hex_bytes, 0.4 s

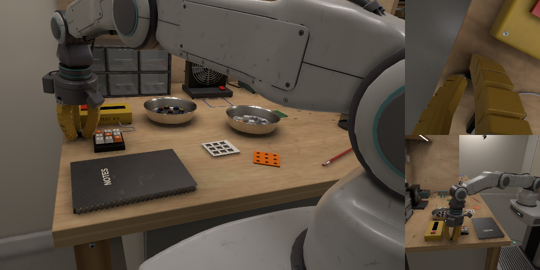R -273 308 634, -10 99 10, 48 -4 88, 15. Camera 316, 3 42 91, 100 -7 0

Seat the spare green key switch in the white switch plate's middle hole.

8037FA7EF800800800EA3
